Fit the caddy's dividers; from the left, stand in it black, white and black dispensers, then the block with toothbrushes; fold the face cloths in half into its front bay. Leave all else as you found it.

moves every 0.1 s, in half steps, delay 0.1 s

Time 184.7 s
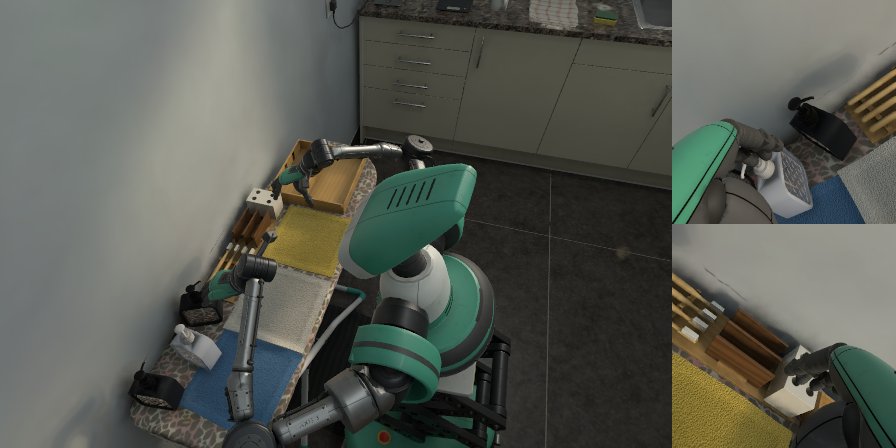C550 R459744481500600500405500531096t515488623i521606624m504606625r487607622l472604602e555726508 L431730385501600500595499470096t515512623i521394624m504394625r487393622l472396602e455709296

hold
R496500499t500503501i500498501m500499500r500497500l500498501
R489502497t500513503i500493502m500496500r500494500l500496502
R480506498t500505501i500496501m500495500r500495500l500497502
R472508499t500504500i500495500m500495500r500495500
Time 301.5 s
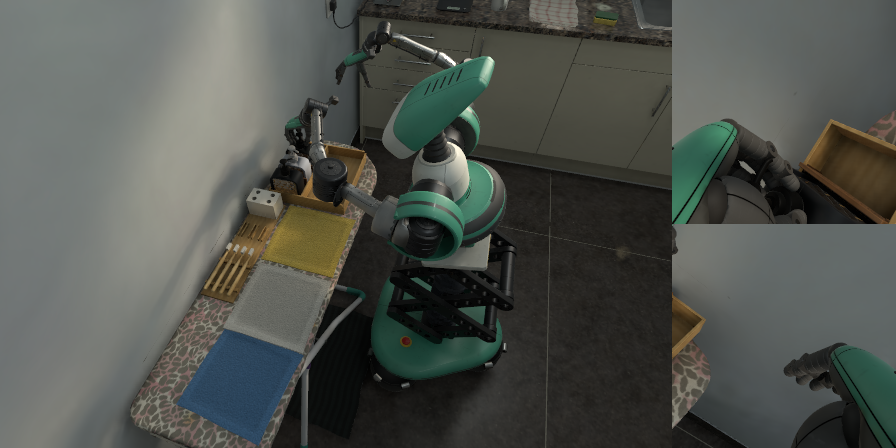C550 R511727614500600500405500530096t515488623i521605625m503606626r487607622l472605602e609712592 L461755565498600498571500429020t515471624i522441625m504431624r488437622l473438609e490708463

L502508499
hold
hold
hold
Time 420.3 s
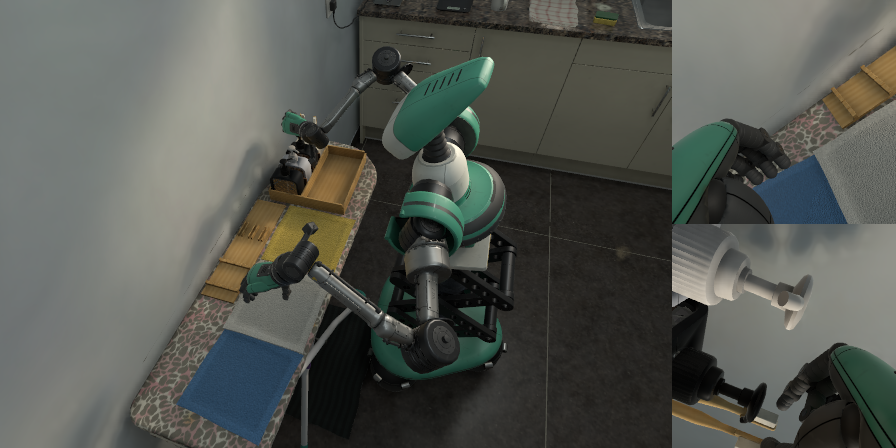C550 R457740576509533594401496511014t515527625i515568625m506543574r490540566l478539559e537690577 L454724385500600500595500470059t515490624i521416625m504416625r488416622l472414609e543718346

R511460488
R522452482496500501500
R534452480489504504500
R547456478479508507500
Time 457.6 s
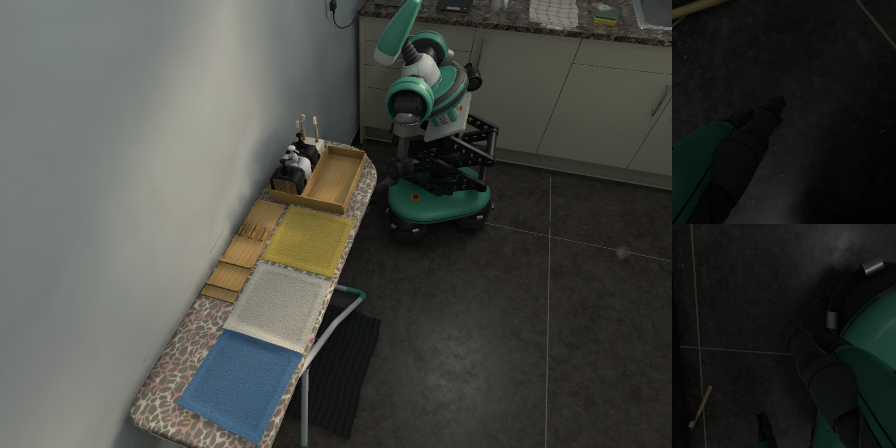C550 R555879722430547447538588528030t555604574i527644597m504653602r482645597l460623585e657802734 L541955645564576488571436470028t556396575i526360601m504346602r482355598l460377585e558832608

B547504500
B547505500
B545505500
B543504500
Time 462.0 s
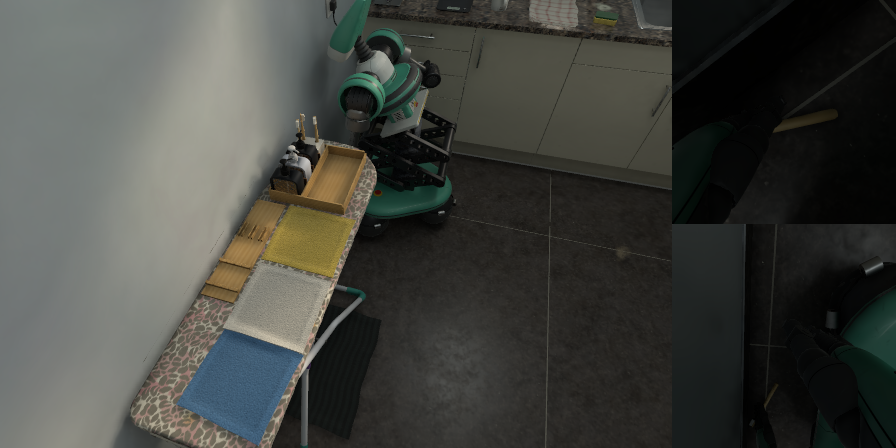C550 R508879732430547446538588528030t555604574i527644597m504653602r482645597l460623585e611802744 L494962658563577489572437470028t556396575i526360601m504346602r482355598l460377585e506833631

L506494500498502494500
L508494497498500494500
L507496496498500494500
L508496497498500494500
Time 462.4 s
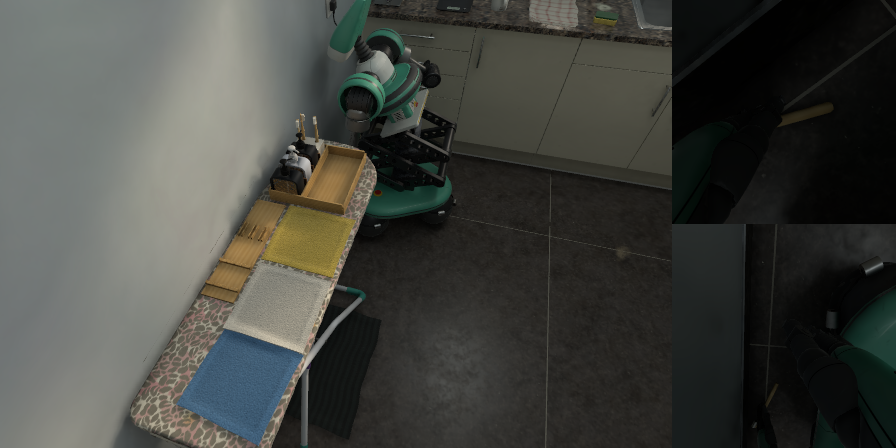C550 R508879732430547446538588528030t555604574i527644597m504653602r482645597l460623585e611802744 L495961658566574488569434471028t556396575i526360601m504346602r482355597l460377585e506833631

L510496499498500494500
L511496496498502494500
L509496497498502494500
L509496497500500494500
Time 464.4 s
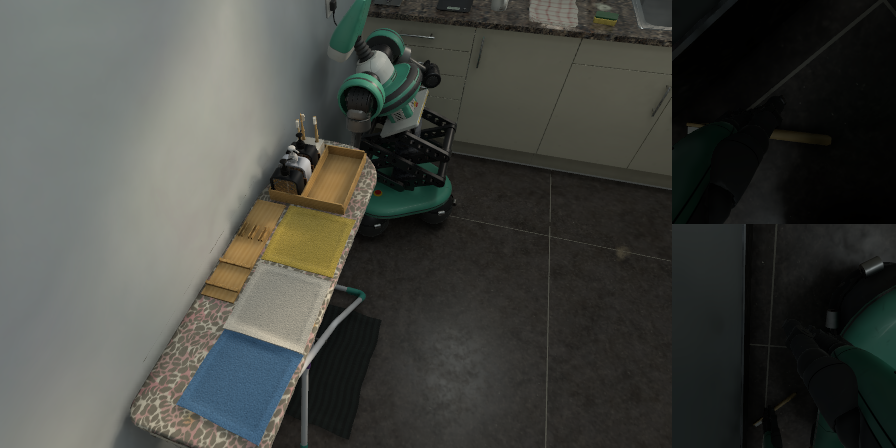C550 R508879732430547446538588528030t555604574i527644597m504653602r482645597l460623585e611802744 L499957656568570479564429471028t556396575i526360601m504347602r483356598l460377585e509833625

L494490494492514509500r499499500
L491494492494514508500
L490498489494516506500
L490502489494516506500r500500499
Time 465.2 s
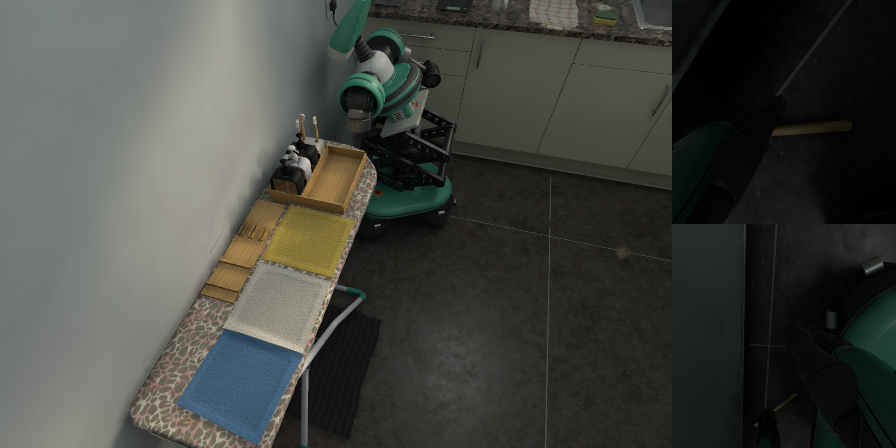C550 R508879732430547446538588528030t555604574i527644597m504653602r482645597l460623585e611802744 L495956651555574460564433463028t556396575i526360601m504347602r482356599l460377585e509833623

L487500487494516506500r500498497
L487500485494516506500
L485502488496516506500
L487502487496516506500r500497497
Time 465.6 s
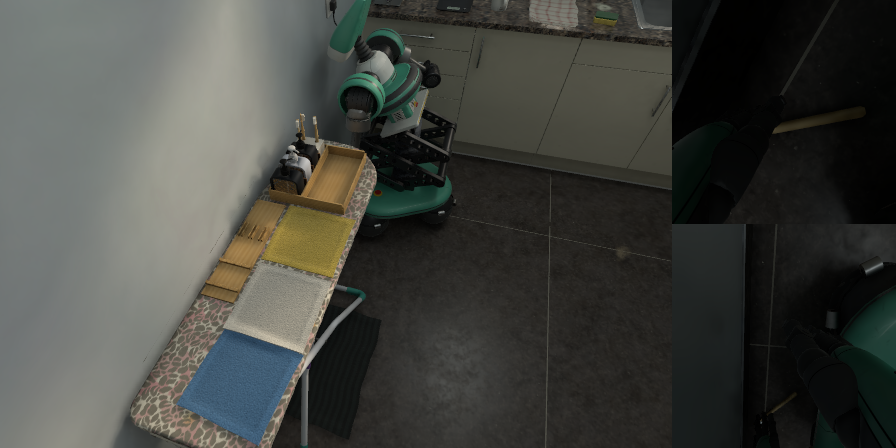C550 R508879732430547446538588528030t555604574i527644597m504653602r482645597l460623585e611802744 L491956648546574451562434458028t556396575i526360601m504347602r483357601l460377585e508833624

L485502488494516506500
L485500488494516506500r500497497
L486502490496516506500r499498497
L489506491496514506500
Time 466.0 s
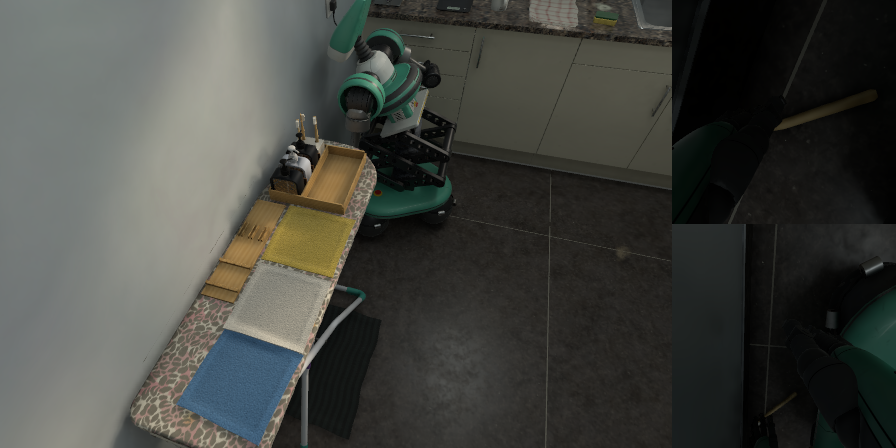C550 R508879732430547446538588528030t555604574i527644597m504653602r482645597l460623585e611802744 L488957646537574444560435454028t556396575i526360601m504347602r483355597l460377585e507832624

L492512494497510505500
L496518495r500499498
L499520498r500499498
L501516502500500500500r500499498
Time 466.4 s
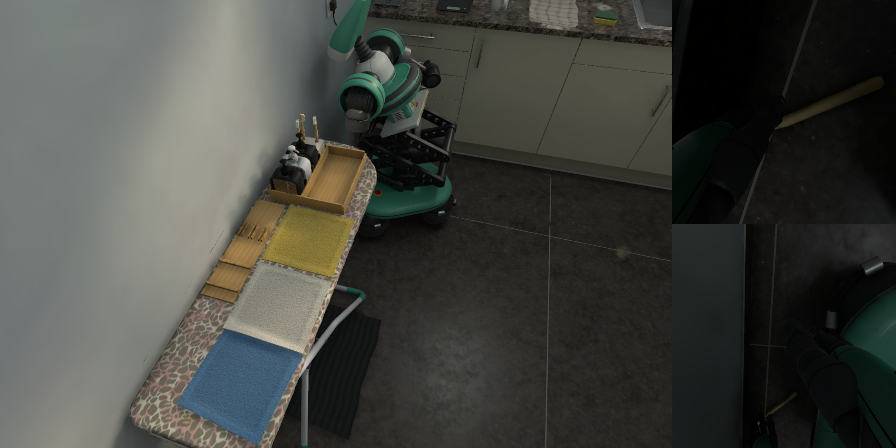C550 R508879732430547446538588528030t555604574i527644597m504653602r482645597l460623585e611802744 L486960644532574440559435451028t556396575i526360601m504347602r482357600l460377585e506833628

L500510500
hold
L500502500
hold
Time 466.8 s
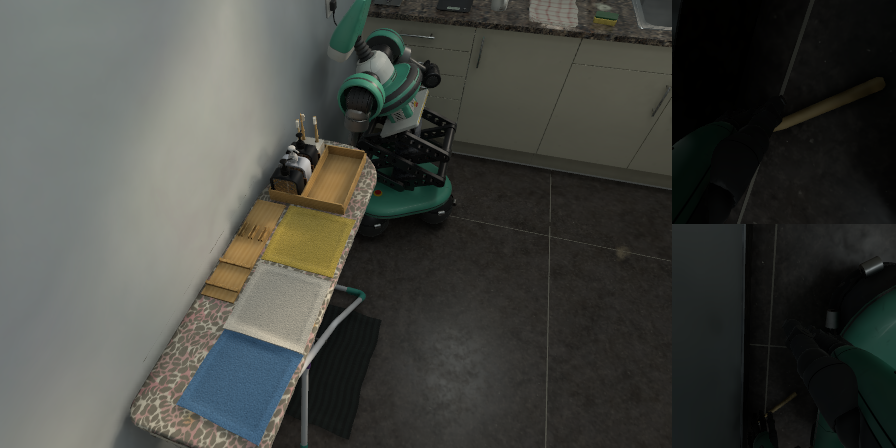C550 R508879732430547446538588528030t555604574i527644597m504653602r482645597l460623585e611802744 L486962644532574440558435451028t556396575i526360601m504347602r482358601l460377585e504833633

hold
L501498497499498498500
L504498494499496498500
L508496491501494496500
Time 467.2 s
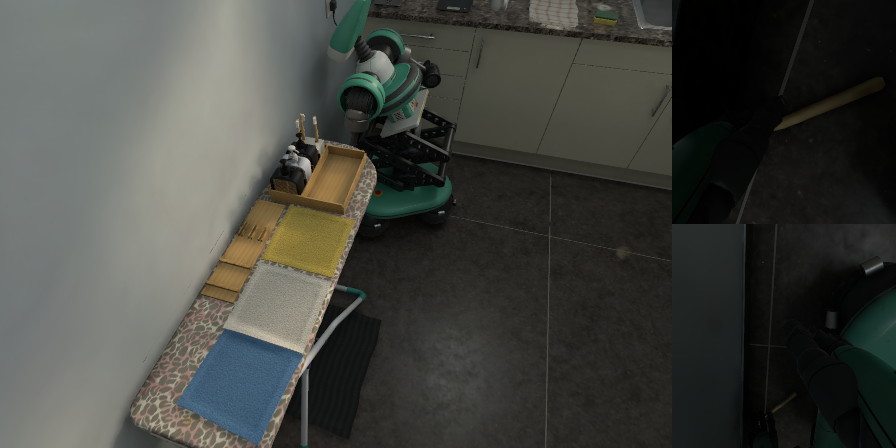C550 R508879732430547446538588528030t555604574i527644597m504653602r482645597l460623585e611802744 L487962644533573440558435452028t556396575i526360601m504347602r482358601l460377585e504833633

L510496491501494496500
L507496489500492494500
L509496489500490494500
L509496489500490494500
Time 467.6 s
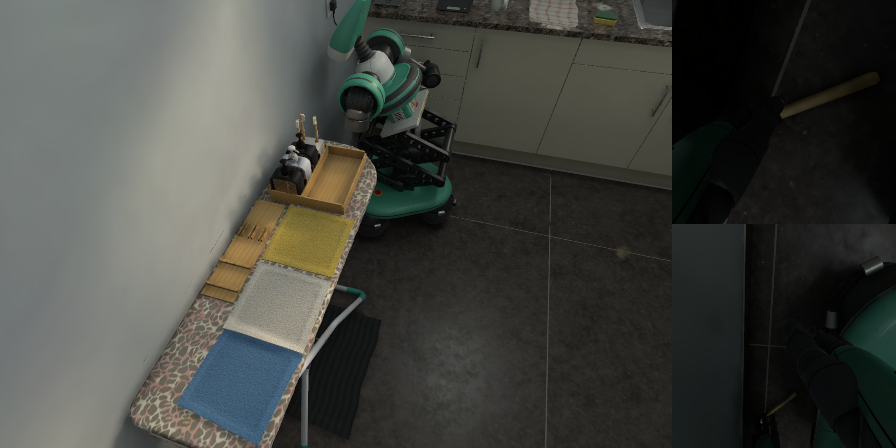C550 R508879732430547446538588528030t555604574i527644597m504653602r482645597l460623585e611802744 L488961642539572442558433455028t556396575i526360601m504347602r482358601l460377585e505833631

L510496491500490494500
L510496492500488494500
L510496492501488496500
L510496492503488495500
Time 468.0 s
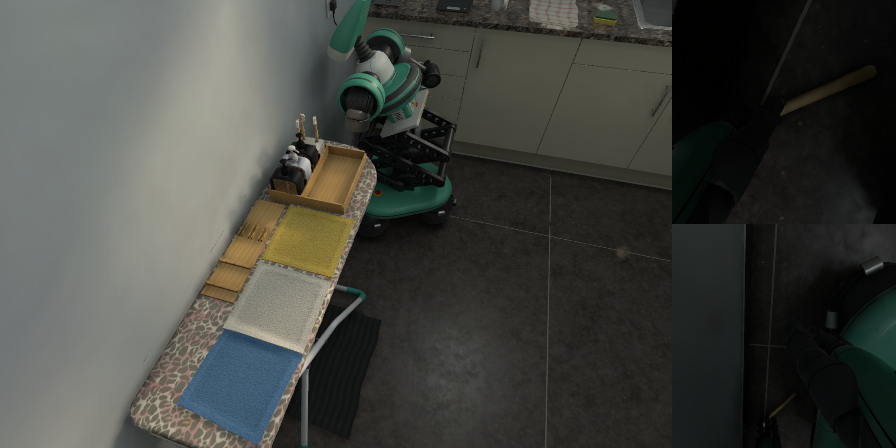C550 R508879732430547446538588528030t555604574i527644597m504653602r482645597l460623585e611802744 L491960640547570446559430460028t556396575i526360601m504347602r482358601l460377585e505833628

L508496493503490495500
L506498494501492496500
L506498498501494496500
L502498499499496498500
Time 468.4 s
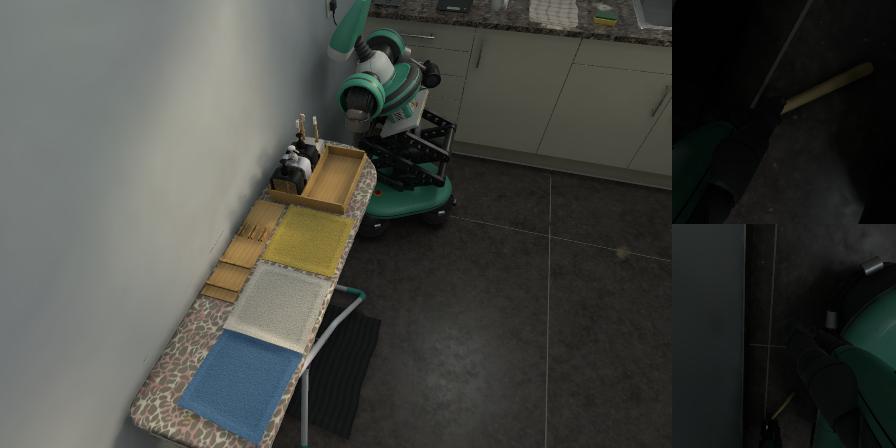C550 R508879732430547446538588528030t555604574i527644597m504653602r482645597l460623585e611802744 L493960639552569450559429463028t556396575i526360601m504347602r482358601l460377585e506833626

hold
hold
L500500500500498500500
L502500499502496499500
L503498501502494499500
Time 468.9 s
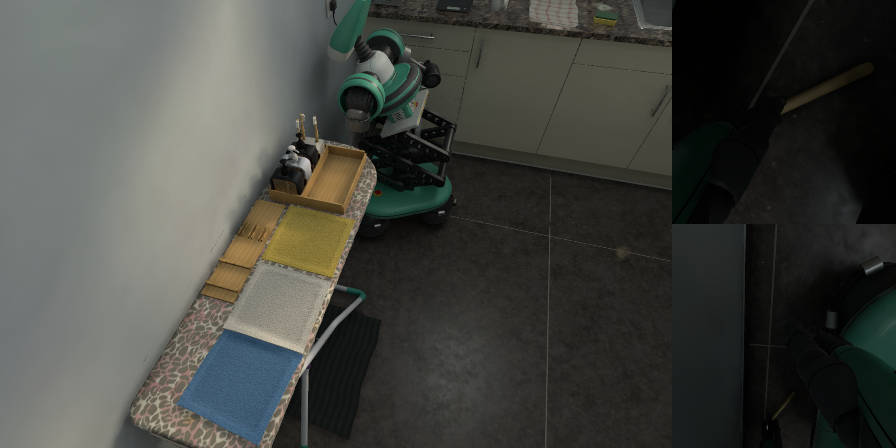C550 R508879732430547446538588528030t555604574i527644597m504653602r482645597l460623585e611802744 L493960639553569450560428464028t556396575i526360601m504347602r482358601l460377585e506833626

L504498501501492497500
L504500501501490497500
L504500499501490497500
L504498501504490499500
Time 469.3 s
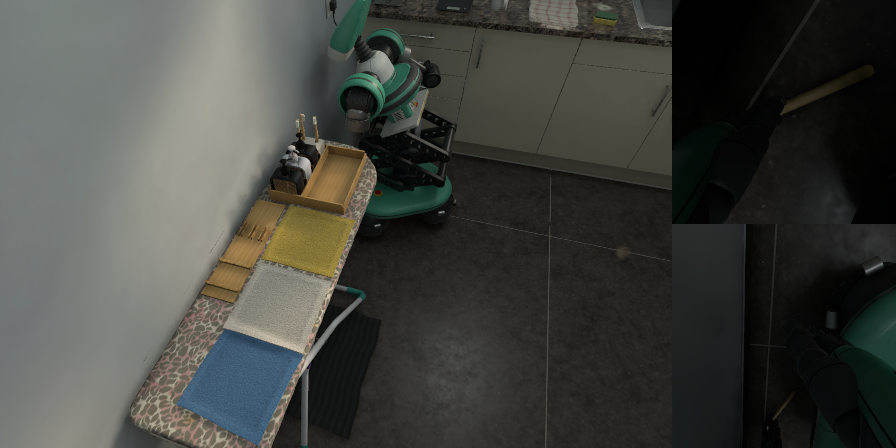C550 R508879732430547446538588528030t555604574i527644597m504653602r482645597l460623585e611802744 L494960639556569454561428466028t556396575i526360601m504347601r482358601l460377585e506833626

L504498499504490499500
L502500499502492499500
L500500500499494498500
hold
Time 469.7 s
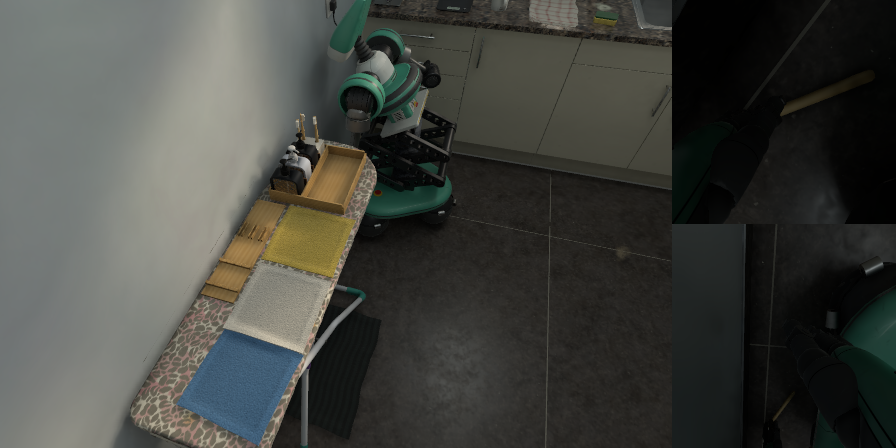C550 R508879732430547446538588528030t555604574i527644597m504653602r482645597l460623585e611802744 L495960639560569460562428469028t556396575i526360601m504347602r482358601l460377585e506832625

hold
B499500500
B491503500
B477508500
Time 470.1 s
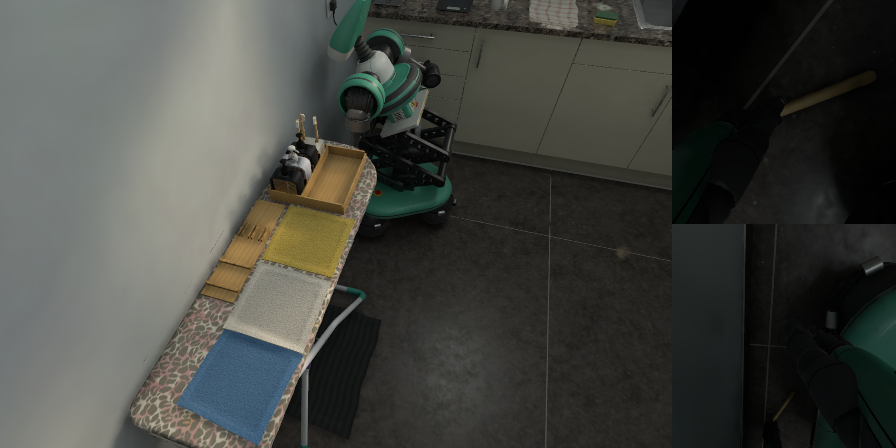C550 R508879732430547446538588528030t555604574i527644597m504653602r482645597l460623585e612802744 L495959639561568460562427470028t556396575i526360601m504347601r482358601l460377585e507832625

L502498499 B464512500
Lm500501502 B460512500
Lm500500501 B468510500
L500500500500500500500 B483506500
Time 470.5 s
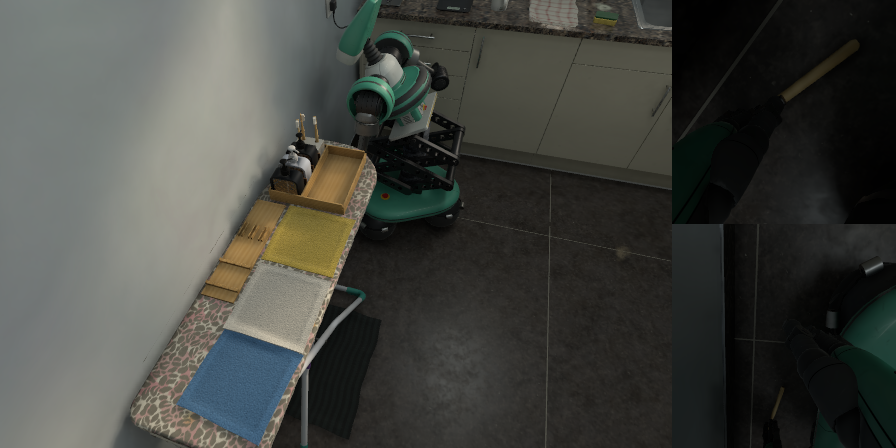C550 R519879724430547446537588529030t555604574i527644597m504653602r482645597l460623585e622802737 L506959632561569460562428470028t556396575i526360601m504347602r482358601l460377585e517832617

hold
hold
hold
hold
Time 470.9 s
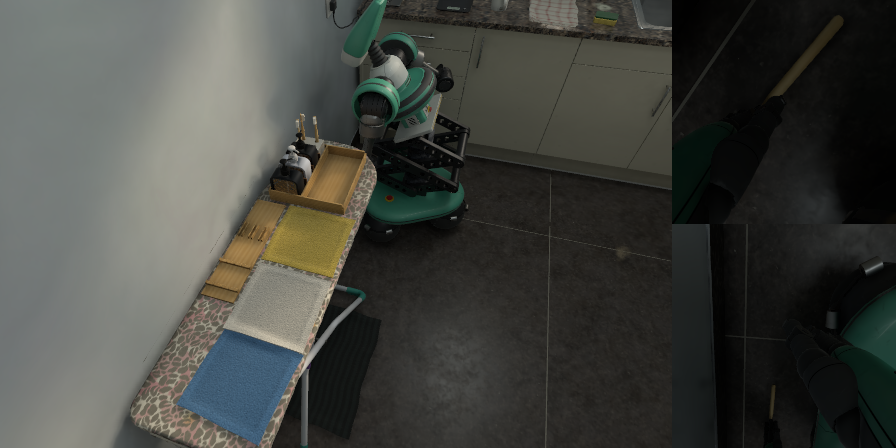C550 R523879721430547446538588528030t555604574i527644597m504653602r482645597l460623585e625802734 L509960629561569460562428470028t556396575i526360601m504347602r482358601l460377585e521833614

L503500501500498500500
L503502503502494499500
L503502503504490499500
L503500503504488499500
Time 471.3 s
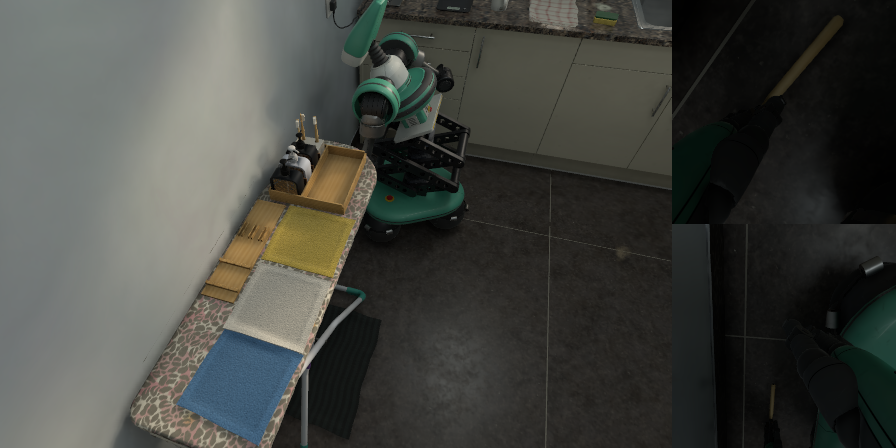C550 R523879721430547446538588528030t555604574i527644597m504653602r482645597l460623585e625802734 L510960629562569462563428471028t556396575i526360601m504347602r482358601l460377585e521833614

L504500505504486499500
L502498506504484499500
L503498508504484499500
L502498506504486499500
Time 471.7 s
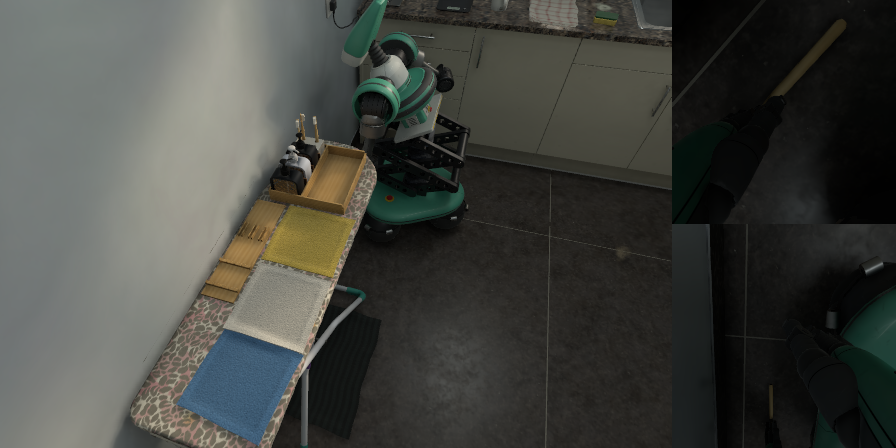C550 R523879721430547446538588528030t555604574i527644597m504653602r482645597l460623585e625802734 L510960631566569470565428475028t556396575i526360601m504347602r482358601l460377585e522833614

L502498506504486499500
L501498504504486499500
L501500504504488499500
L501500504502492499500
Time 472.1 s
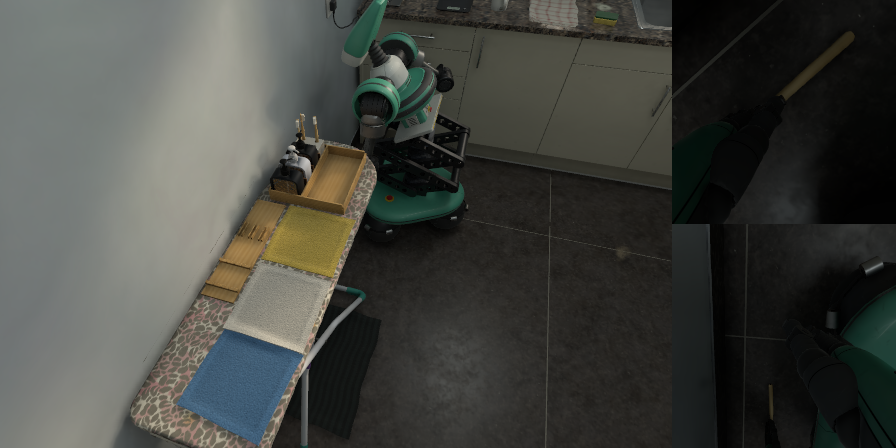C550 R523879721430547446538588528030t555604574i527644597m504653602r482645597l460623585e625802734 L511959632569569479566428480028t556396575i526360601m504347602r482358601l460377585e522832613

hold
hold
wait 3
L500498500
hold
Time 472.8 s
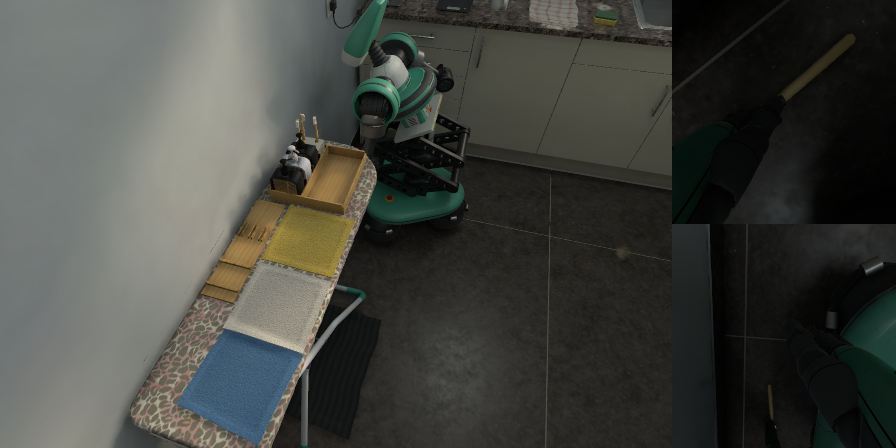C550 R523879721430547446538588528030t555604574i527644597m504653602r482645597l460623585e625802734 L511959633570569482567428482028t556396575i526360601m504347602r482358601l460377585e523833613

hold
hold
B496499500
B484497500
B469495500
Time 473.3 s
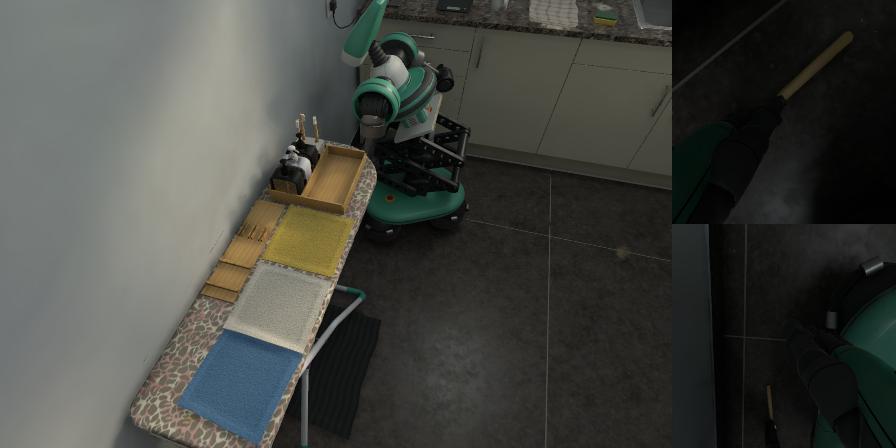C550 R524879721430547446538588528030t555604574i527644597m504653602r482645597l460623585e626802734 L512959633570569482567428482028t556396575i526360601m504347602r482358601l460377585e523832613

L500496500 B460494500
B461494500
B472495500
hold
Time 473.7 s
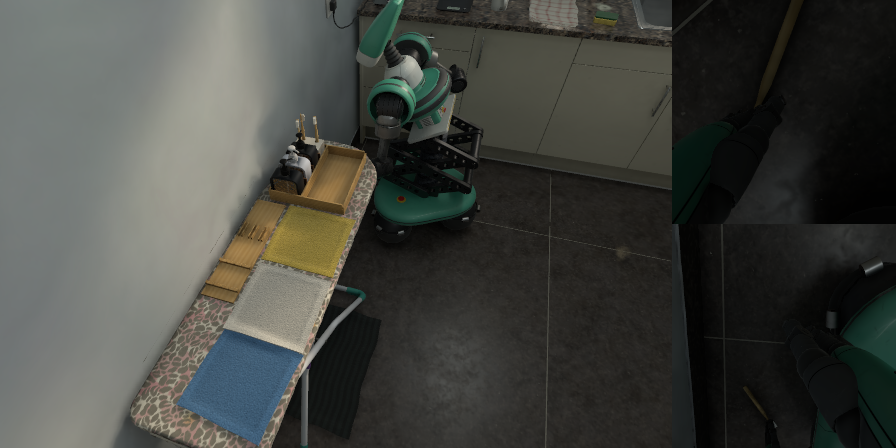C550 R539879719430547446537588528030t555604574i527644597m504653602r482645597l460623585e640802732 L528959630570569482567428482028t556396575i526360601m504347602r482358601l460377585e538832611

L498502501501500497500
hold
hold
hold
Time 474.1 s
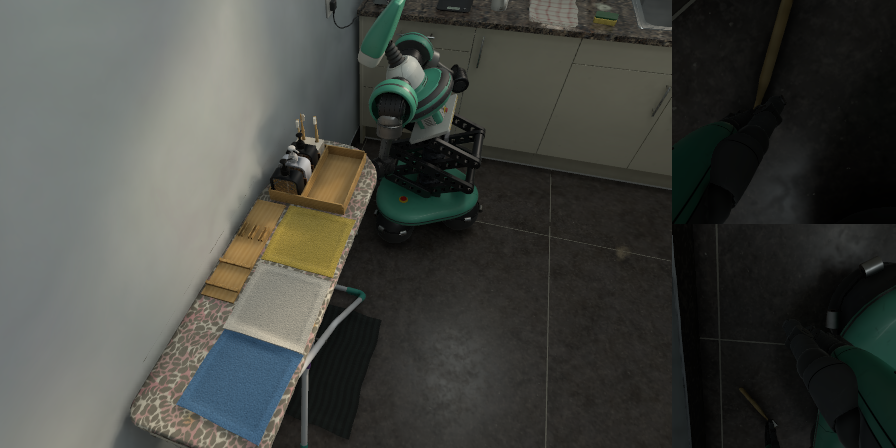C550 R541879719430547446538588528030t555604574i527644597m504653602r482645597l460623585e643802731 L529959630570569482566428481028t556396575i526360601m504347602r482358601l460377585e540833611

hold
hold
hold
R496508495501496502500 L497492499
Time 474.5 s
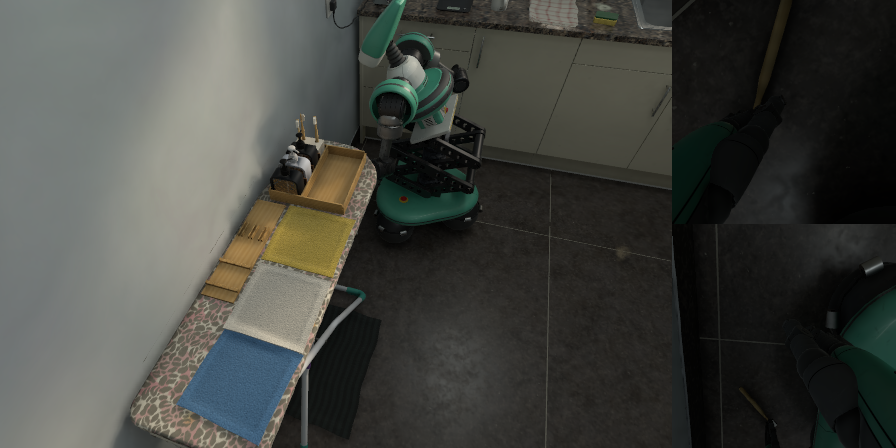C550 R541879719430547446538588528030t555604574i527644597m504653602r482645597l460623585e643802731 L529959630570569482566427481028t556396575i526360601m504347602r482358601l460377585e540833611

R491516490501492502500 L493482498500498500500
R482524485503486503500 L491470503502488499500
R479530480504482505500 L492462513505478496500
R476534478504480505500 L494456519506470494500
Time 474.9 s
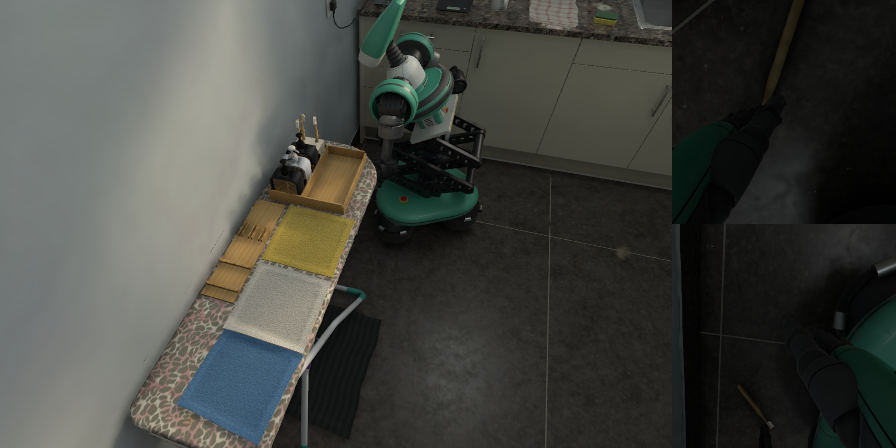C550 R538884716434546441532589533030t555604574i527644597m504653602r482645597l460623585e640806734 L527954632572569489567427486028t556396575i526360601m504347602r482358601l460377585e544832604

R475536477504478505500 L494458527506466494500
R473536477504478507500 L496468533506462494500
R473538477504478507500 L498478539506462494500
R476538478504478505500 L499486540507462496500
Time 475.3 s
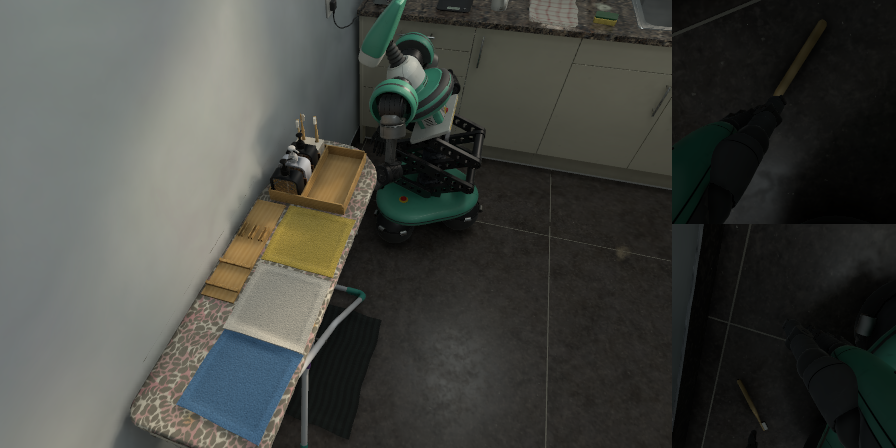C550 R533892711442545433522589540030t555604574i527644597m504653602r482645597l460623585e633813737 L527947639575566511566425500028t556396575i526360601m504347602r482358601l460377585e548831600

R476538478504478505500 L499488540507464496500
R476538478504478507500 L498488539507464496500
R477538480504478507500 L497488541508462493500
R479538482506478504500 L496488539506462494500
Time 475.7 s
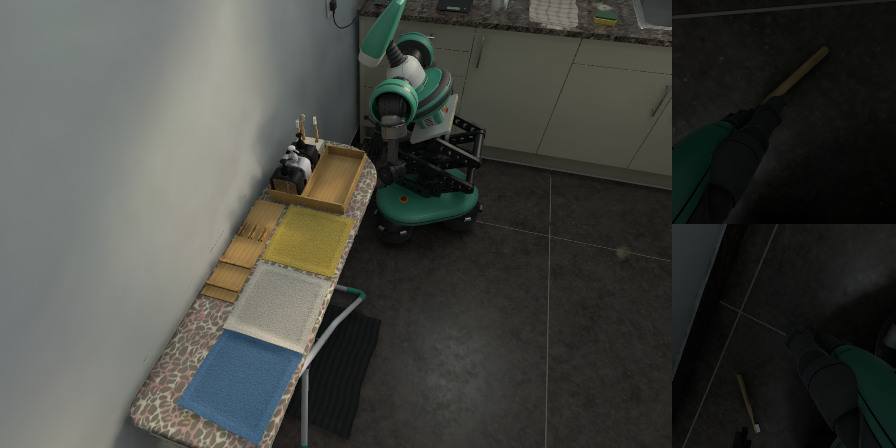C550 R528899706450544426513589545030t555604574i527644597m504653602r482645597l460623585e626818740 L526945647571563531563423512028t556396575i526360601m504347602r482358601l460377585e551831601

R482540483506478504500 L494488538507464496500
R486544484503480503500 L493490536507464496500
R494550487503482501500 L490490535507462496500
R501552491502484499500e466518499 L492488534507462496500
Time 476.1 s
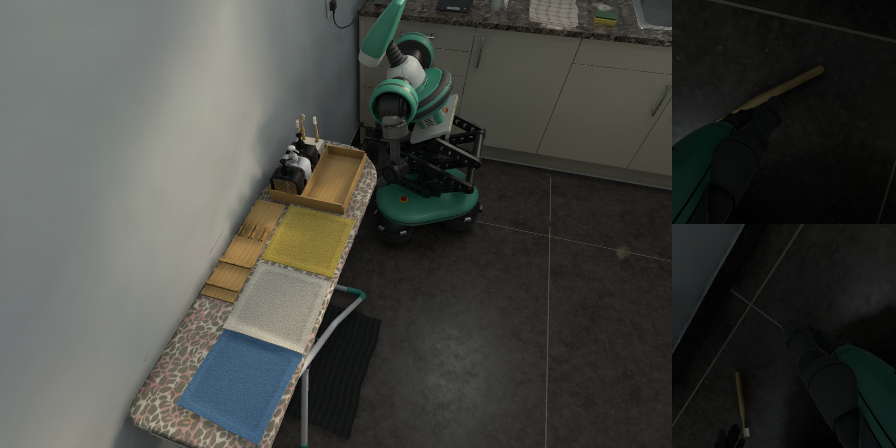C550 R525908703460545420503588548030t555604574i527644597m504653602r482645597l460623585e618823742 L524942656563558552555420524028t556396575i526360601m504347602r482358601l460377585e555832604

R506554494503484497500 L492488532507464496500e513498500
R506554494503486497500 L490488533507464496500e505498496
R504556494503486497500 L489488529507462496500e508498499
R506556494501484497500 L489488529507462496500e513500502
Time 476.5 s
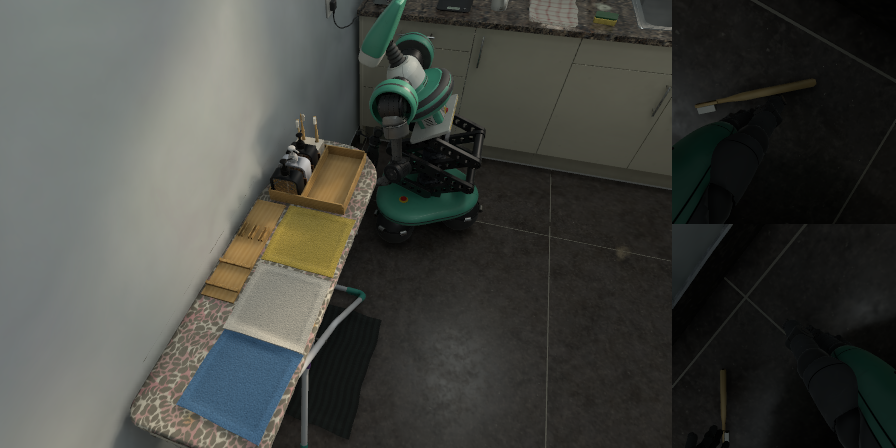C550 R527920701470547417499587549030t555604574i527644597m504653602r482645597l460623585e611826742 L522940663548554569544417534028t556396575i526360601m504347602r482358601l460377585e557831604

R507554496501484497500 L489488529507464496500e508500499
R507552496503486497500 L490490527507466496500e505500496
R505546496503488497500 L489490523507468496500e503498495
R505538496503490497500 L493492517505474496500e503498497
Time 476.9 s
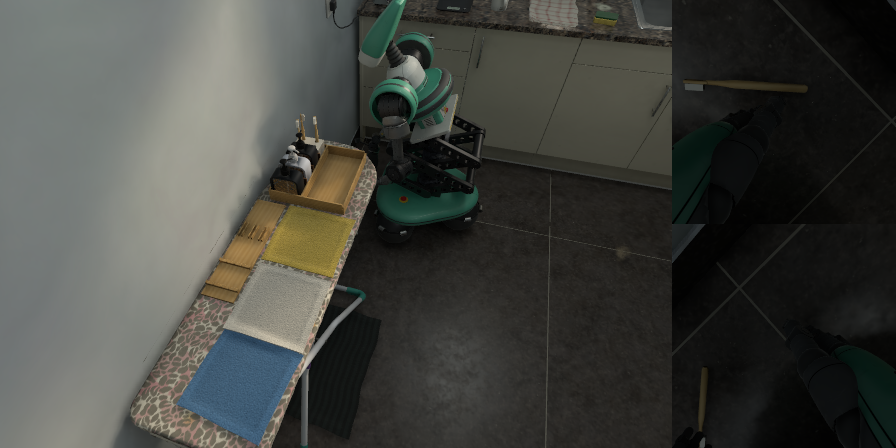C550 R528932700480548415495586550030t555604574i527644597m504653602r482645597l460623585e602829742 L519937670530549582532414540028t556396575i526360601m504347602r482358601l460377585e560831604

R502528499502492499500 L494494513503480497500e503498497
R501514497
L499498503
R500498500502500499500
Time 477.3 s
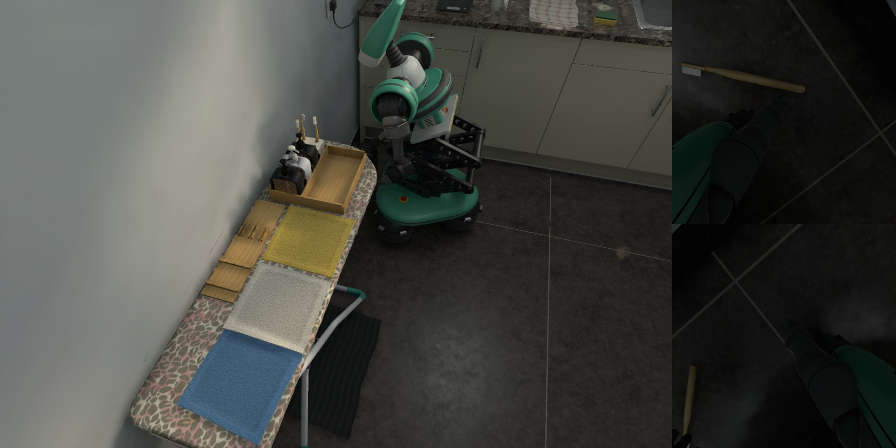C550 R529937699484549414493586550030t555604574i527644597m504653602r482645597l460623585e597831741 L517936672521547586526413541028t556396575i526360601m504347602r482358601l460377585e560831604

hold
R500500500
hold
hold
L502500499
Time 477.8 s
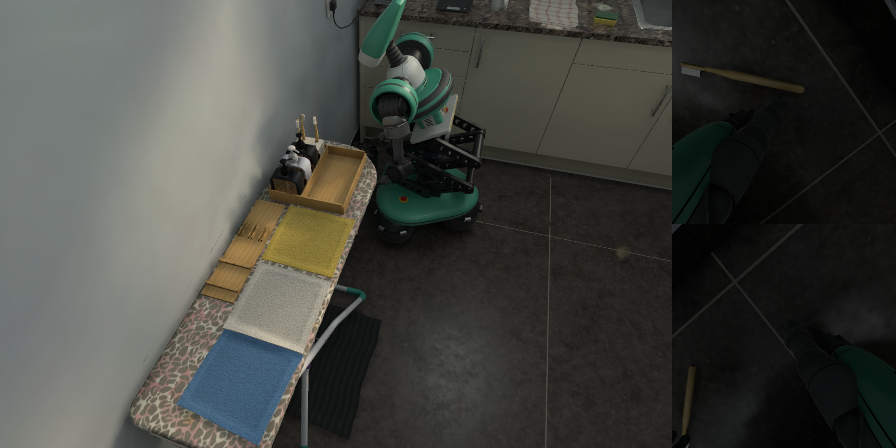C550 R529937700484549414493586551030t555604574i527644597m504653602r482645597l460623585e597831741 L517936672521547586526413541028t556396575i526360601m504347602r482358601l460377585e560831604

R498498501
hold
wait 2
B500499503
B502498512
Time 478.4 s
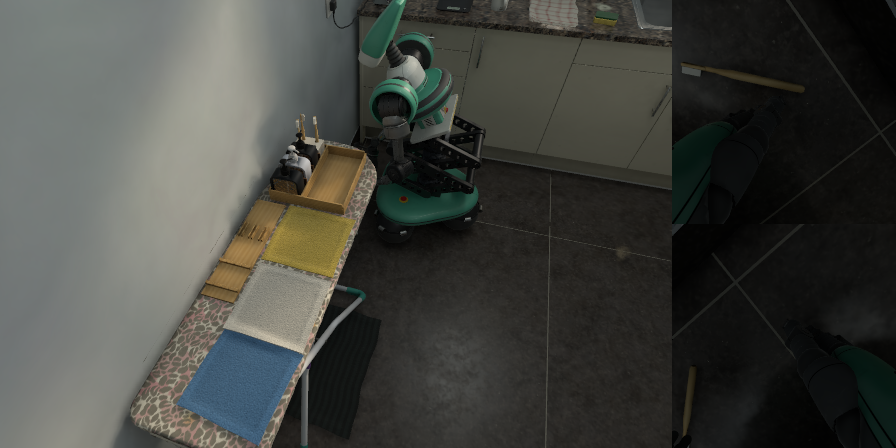C550 R529937700484549414493586551030t555604574i527644597m504653602r482645597l460623585e597831741 L517936672521547586526413541028t556396575i526360601m504347602r482358601l460377585e560831604

B505495524
B508493537
B510490549
B512488559
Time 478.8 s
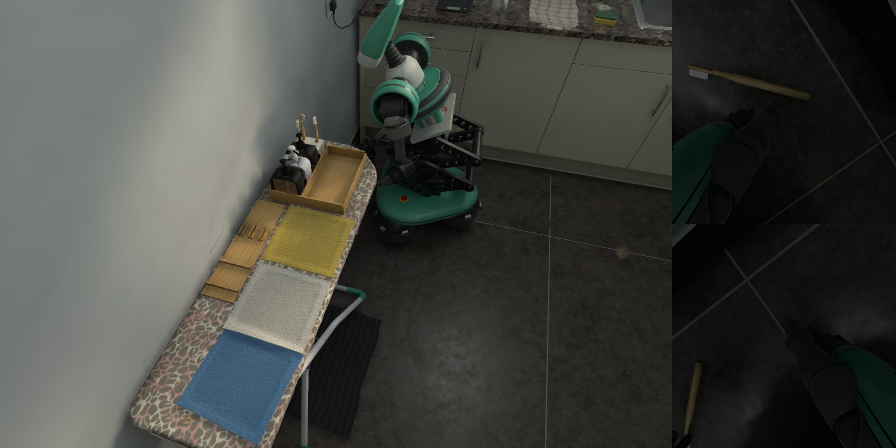C550 R526937697490549414490586550030t555604574i527644597m504653602r482645597l460623585e591831743 L516936669515547587523413543028t556396575i526360601m504347602r482358601l460377585e563831604

B514487568
B515486574
B516485578
B517485579
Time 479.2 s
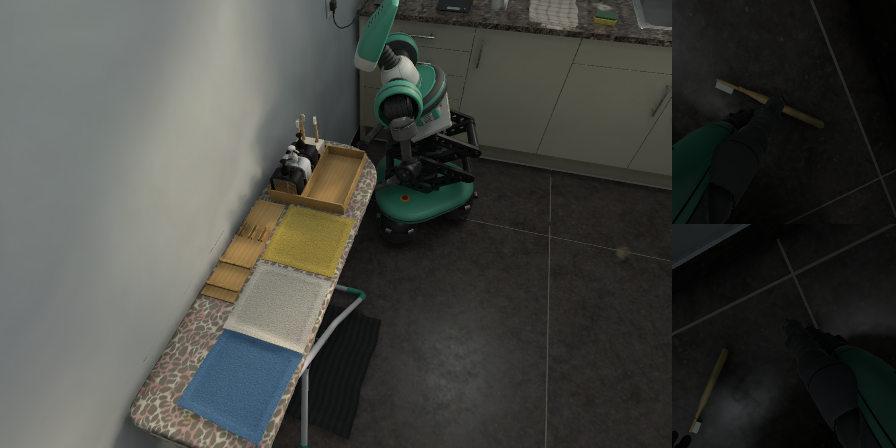C550 R515937687509549414479586547030t555604574i527644597m504653602r482645597l460623585e566831746 L512936657496547588513413547028t556396575i526360601m504347602r482358601l460377585e573831604

B517485578
B515486575
B514487570
B513488561
